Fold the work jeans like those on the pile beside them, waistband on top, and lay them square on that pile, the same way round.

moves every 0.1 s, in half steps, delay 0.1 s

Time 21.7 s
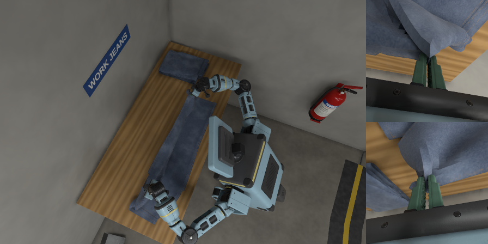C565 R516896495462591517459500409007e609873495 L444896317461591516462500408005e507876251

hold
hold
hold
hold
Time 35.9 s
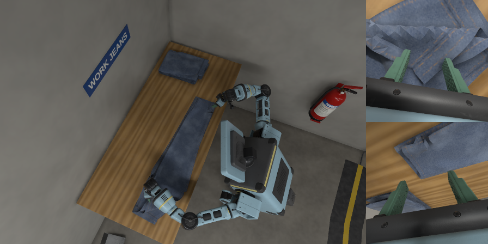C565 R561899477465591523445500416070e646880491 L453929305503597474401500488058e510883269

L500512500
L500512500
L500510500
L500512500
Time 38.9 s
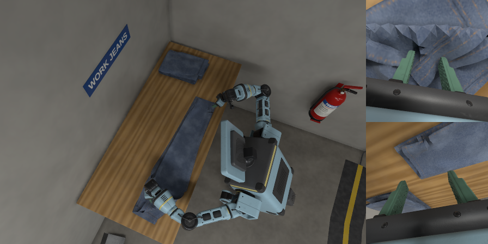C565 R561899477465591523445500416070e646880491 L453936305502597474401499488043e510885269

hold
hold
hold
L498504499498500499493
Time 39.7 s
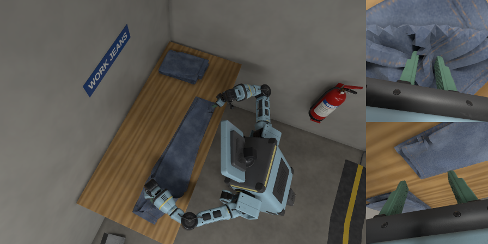C565 R561899477465591523445500416070e646880491 L453936305503596474401499488029e510885269

hold
hold
hold
L500504500501500498493
hold
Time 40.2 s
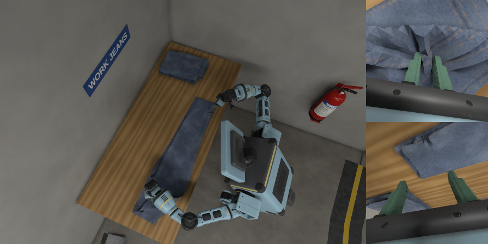C565 R561899477465591523445500416070e646880491 L453936305502596474401499488015e510885269

hold
hold
L498504499500500500494
hold
hold
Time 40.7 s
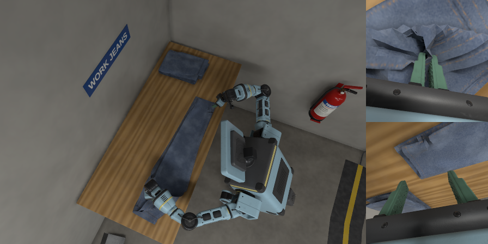C565 R561899477465591523445500416070e646880491 L453936305503597474401500488008e510886269

hold
hold
L500506500
hold
L500504500
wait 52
L500494497506500502500
L499482494512500501500
L499474492517498500495
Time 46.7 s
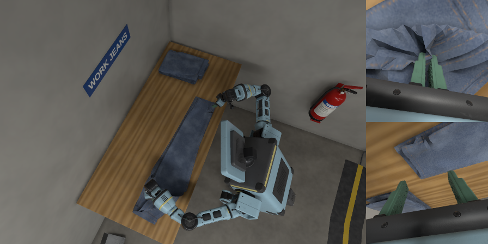C565 R561899477465591523445500416070e646880491 L453936305502597476401499488007e510885268

L500470493519498501500
L500470490520500502500
L501472488523500502500
L501476486523500502500
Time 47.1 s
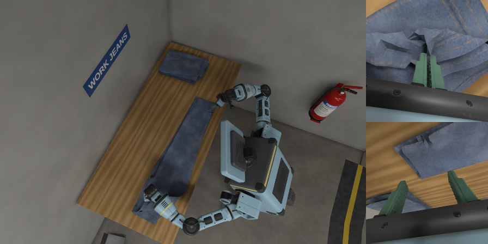C565 R561899477465591523446500416070e646880491 L453930303501599489401500488004e512884262

L499480484523500502500
L497482483523500502500
L497484483523500502500
L498486482523500502500
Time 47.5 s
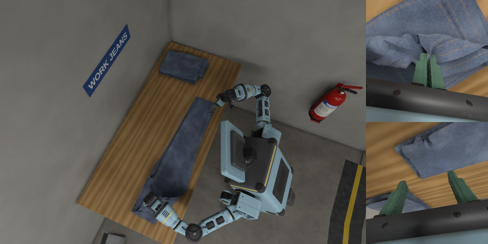C565 R561899477465591523446500416070e646880491 L453925300499600507401500488004e516885253

L498488482520500502500
L497492483518498503500
L498496486514498501500
L499500492507500500500
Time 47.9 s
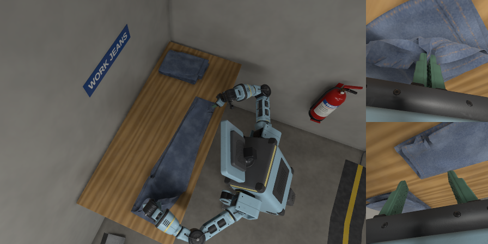C565 R561899477465591523446500416070e646880491 L453922296497598522401500487004e520886247

hold
L500498500
L500498500500500500500
hold
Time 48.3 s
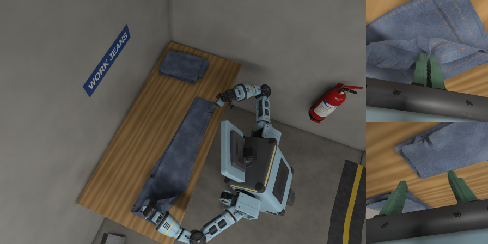C565 R561899477465591523445500416070e646880491 L453922295497597525401500487004e520886246

hold
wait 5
L501500496507500500500
L500500490514500501500
L500500483520500502500
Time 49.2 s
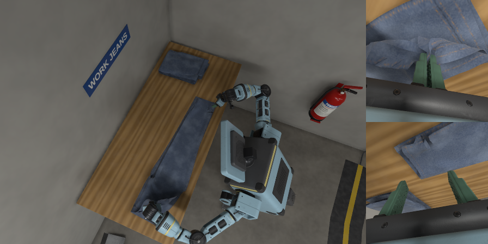C565 R561899477465591523445500416070e646880491 L453922295497596527401500487004e521887245

L500500483522500504500
L500500483525500503500
L500502483526500502500
L500500480528500503500
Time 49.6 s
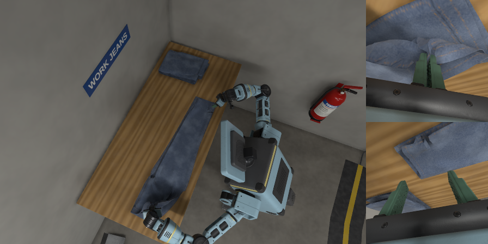C565 R561899477465591523446500416070e646880491 L453922291495590542401500488004e525889239

L500502480528500503500
L500502480528500503500
L502504480528500503500e519504477
L501506478528500503500
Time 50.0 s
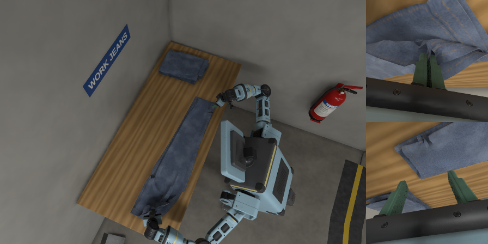C565 R561899477465591523446500416070e646880491 L453922287493580560401500488004e530892234

L500508480528500503500
L498510482525498503500
L500510483523498502500
L502510484520500502500
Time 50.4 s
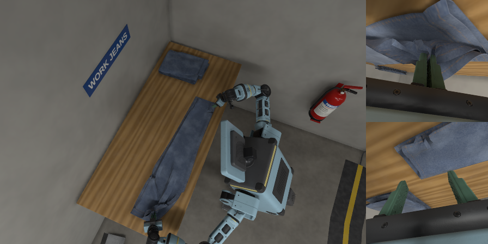C565 R561899477465591523446500416070e646880491 L453924283491566575401500488004e534894230

L501510488516500502500
L500506493509500501500
hold
L500500497500500500500
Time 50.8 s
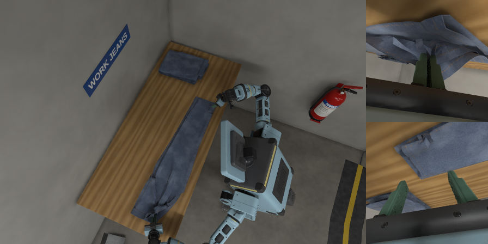C565 R561899477465591523445500416070e646880491 L453926281490556582401500488004e535896229

hold
L498500499500500500510
hold
L502500501
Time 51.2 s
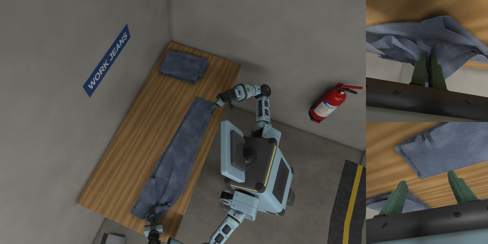C565 R561899477465591523445500416070e646880491 L453926281490556582401500487013e535896229

L502500501500500500497
hold
hold
L500500500500500500515
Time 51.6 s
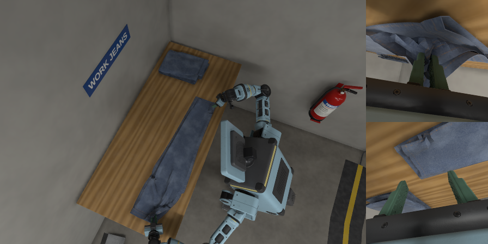C565 R561899477465591523445500416070e646880491 L453926281489556582401500487011e535896229

hold
hold
hold
L500500500500500500513
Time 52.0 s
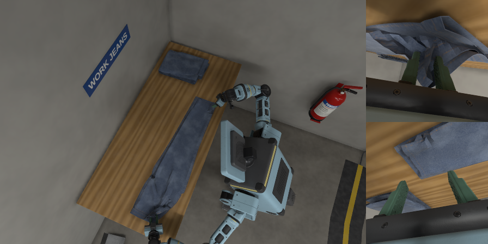C565 R561899477465591523446500416070e646880491 L453926281489556582401500487026e535896229

hold
hold
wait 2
L500500493498500499500
L500498483
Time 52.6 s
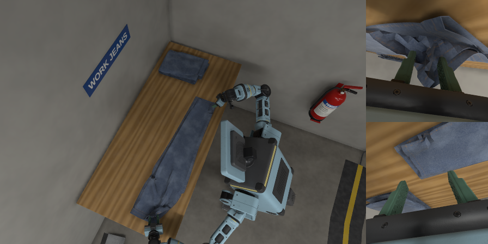C565 R561899477465591523445500416070e646880491 L453926281490556582401500487039e535896229

L502494470497500500500
L504494461496500499500
L504492456
L505490459497500498505
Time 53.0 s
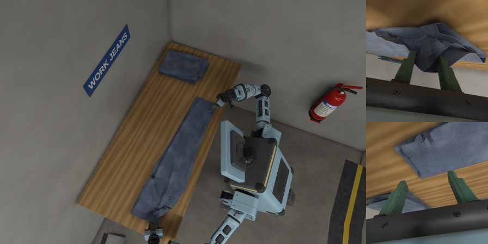C565 R561899477465591523446500416070e646880491 L454924274490558581401500487039e536895228

L503488465491496499500
L503486472485492497512
L504480478481488496500
L502476480476486495506
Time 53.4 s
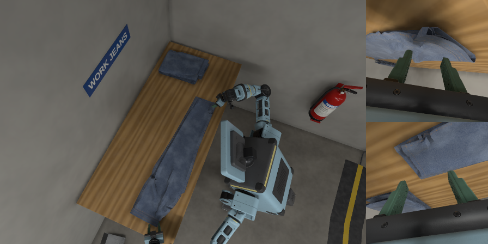C565 R561899477465591523445500416070e646880491 L455922267488564576401501483051e538893227

L501470481475486494500
L501464481473486493507
L503458482473486493500
L503452485475486494506
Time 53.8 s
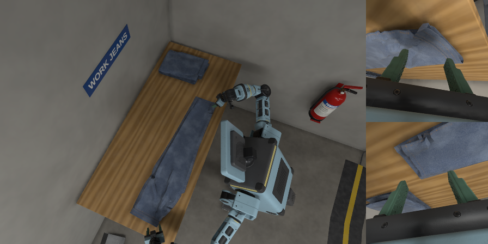C565 R561899477465591523445500416070e646880491 L455915262484578561404502472064e539890225

L502448487475486494500
L501450488476486495500
L502468494485492497500
hold
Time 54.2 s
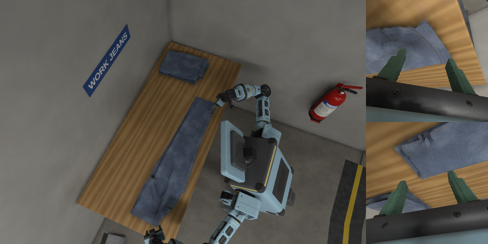C565 R561899477465591523445500416070e646880491 L456904259482588545407500462070e537887228

hold
L500502500500500500500
R499500502 L499500502500498500500
R496504509497498498500 L493502507497494498500e495492504
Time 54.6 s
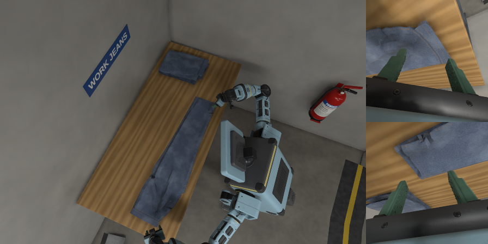C565 R561899477465591523446500416070e646880491 L456904259482588544408500462070e536886228

R491510516495496494497 L486502512494488495500
R488516523491496491500 L484504515491484491500
R487518525490496490500 L483510517490482490497
R486518527490494490500 L480512520489478492500
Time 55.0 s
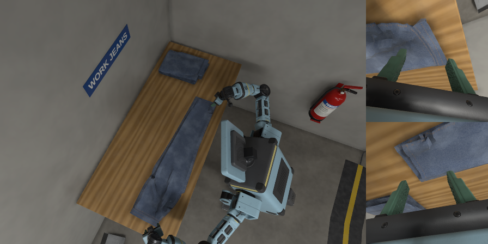C565 R559901481469593518448499415067e645880491 L453905262483591538412503453070e534885230

R486522527490492490500 L478512521489476492500
R484526528490494490500 L478516521488476489500
R483528530488494489497 L476518522487476488500
R483530530489492487497 L475520524487474488500
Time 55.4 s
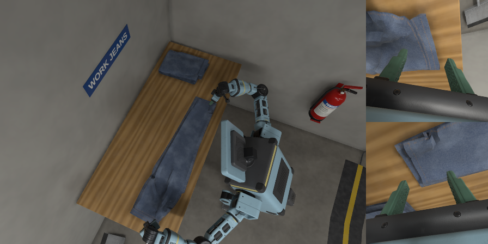C565 R556906487476597509452496413067e641881491 L449908266485595527422505438067e528884236

R483532530491492489500 L475522524488474489500
R486536527491494489500 L476526522490474490500
R486538527491494489500 L476528522493472490500
R487538525493494490500 L476530522495472489500
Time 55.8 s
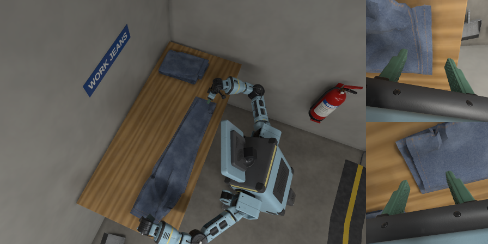C565 R552914493484599500456493411064e635882491 L443913271489598517436506423067e521884245

R488538523493494490500 L476534522495474489500
R488538521494494491500 L480534520496478492500e476500540
R489536519494494491500 L482534519496478492500e482500539
R491534516496496492500 L481530516497480493500e483500540
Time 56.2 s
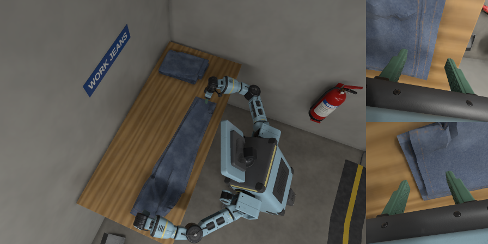C565 R549922498492600495460492409064e629884491 L438920276494599512452508413067e515884254

R493528513496496495500 L484526515497484493500
R497518508498498496500 L493516507498490496500
hold
hold
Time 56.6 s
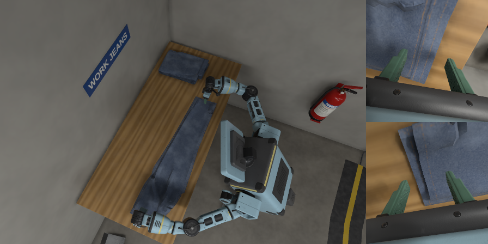C565 R548927501497600492461491408064e625885490 L435925279497599511462509408067e512884262

hold
L499500502
hold
R500504500500500500503 L500504500
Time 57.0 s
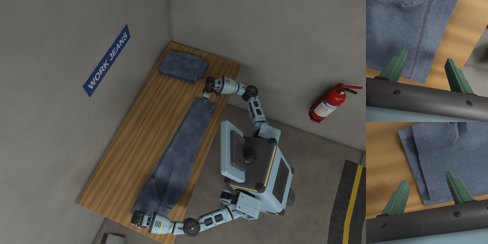C565 R548927500497600492461491408064e625885490 L435925279497599511462509408067e512884262

R498512499 L500512500
R500520497500500500504 L500522500
R501526496 L501528498
R500526497e504500501 L501530498
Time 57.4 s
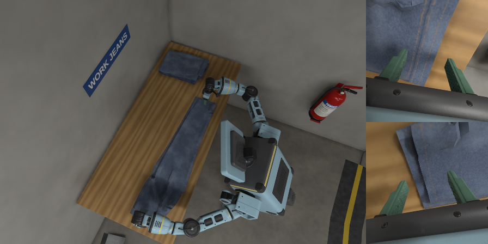C565 R548930500497600492461491408069e625886491 L435928279497599510462509408067e512886261

R500528497 L503528500
R500524497500500500503 L503528500500502497500
R502524497 L501524498
R501516498 L500518500
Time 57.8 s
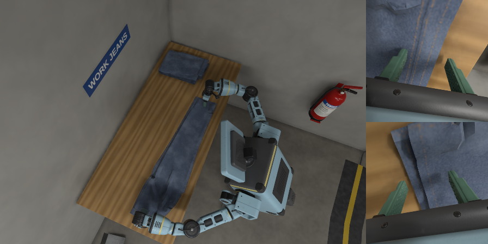C565 R548936499497600492461491408072e626887491 L436934278498599510461509408067e512889260

hold
R500500500
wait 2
R500502500 L500502500
R500506500 L500504500
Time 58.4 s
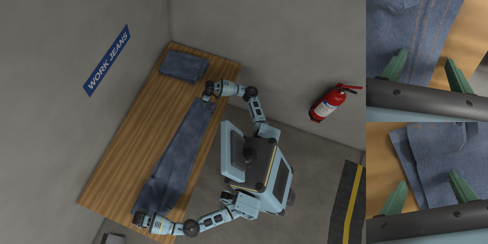C565 R548937499497600492461491408072e626888491 L436936278499599510461509408067e512890261

R500508500 L499508502
R500508500 L500508503
R498508499 L502508501
R498508499 L500508500
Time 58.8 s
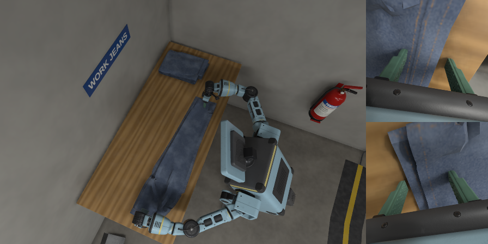C565 R548939499497600492461491408072e626888491 L436937279499599510461509408067e512890261

R501508498 L500510500
R500508500 L500510500
R500510500 L500508500
hold
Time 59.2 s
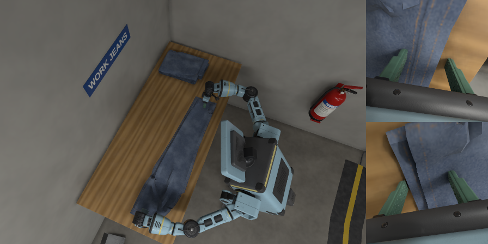C565 R548940499496600492461491408072e626889491 L436938279498599511461509408067e512891260

hold
hold
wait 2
R500508497497500500493 L500510503498500499492
R497508493 L502508504
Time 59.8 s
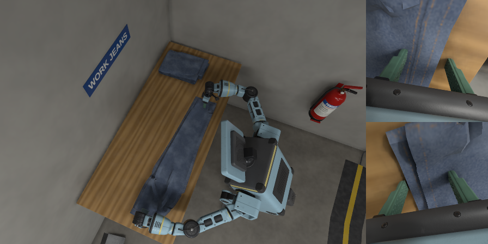C565 R548940499496600493461492408072e626889491 L436938279498599511461509408067e512891260

R497508490494498501487 L503508507501500498488
R494508488 L501508506
R494506488494500501490 L502508504501498498492
R493508485 L503508507501500498500
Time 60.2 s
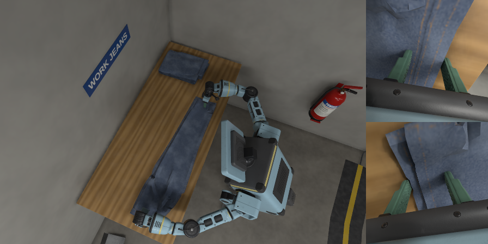C565 R548940498496600491462491408053e626889491 L437938280499599512461511409046e512891260

R494506488494500501490 L502510504501500498493
R493506485494498501490 L503508507503500500500
R494506488493500503493 L501508506503500500493
R494506488 L503510507502500497500
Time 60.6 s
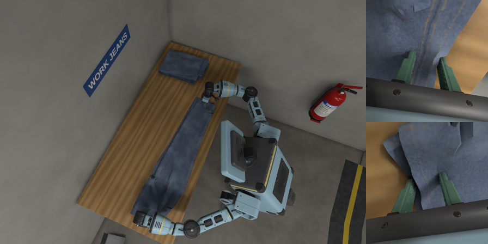C565 R547940496495599489461488408042e625889491 L437938282499599515461514409034e513891260

R495506486493498503490 L501510506502500497492
R493506485493498503490 L503508507505500496500
R492506487490500503490 L502510504505500496492
R493506490490500503493 L503510507505500496500
